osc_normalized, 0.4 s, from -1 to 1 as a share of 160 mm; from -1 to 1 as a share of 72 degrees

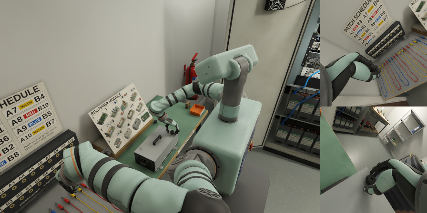R 364 -254 119, 1 0 -100, -96 -29 -1, 35, tips 13 15 104, 20 63 105, 6 63 106. L 300 442 463, 0 0 -100, -99 -17 0, 0, tips 13 -35 104, 20 -41 105, 5 -41 105. Base. Camera -121 598 995, 46 -68 -57, -85 -53 -4

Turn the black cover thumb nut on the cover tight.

[-0.001, 0.002, -0.004, 0.000, -0.002, 0.022, 0.11, 0.000, 0.000, 0.000, 0.000, 0.000, 0.000, 0.000, 0.000, 0.000, 0.000, 0.000, 0.000, 0.000, 0.000, 0.000, 1.00, 0.000, 0.000, 0.000, 0.000, 0.000, 0.000, 0.000, 0.000, 0.000, 0.000, 0.000, 0.000]
